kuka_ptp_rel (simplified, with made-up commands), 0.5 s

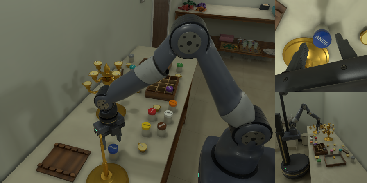R joints -7 44 85 0 52 43, 530 61 92, -1 0 -100, -58 -82 1, 58. Torso joints 507. Base. Camera 263 566 729, 24 -79 -57, -96 -29 0

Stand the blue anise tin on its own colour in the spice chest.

PTP_REL {A1 -0.23, A2 0.83, A3 0.20, A4 -0.17, A5 -0.89, A6 0.30}
